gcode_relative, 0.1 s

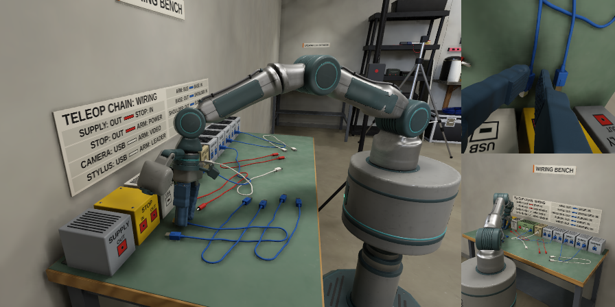R 494 638 844, -5 26 -96, -16 95 27, 14. Base. Camera 93 1097 1239, 46 -82 -34, -87 -49 0

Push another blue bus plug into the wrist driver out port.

G91 G1 X0.3 Y-3.1 Z-1.2 A0.0 B0.0 C0.0 S13.8
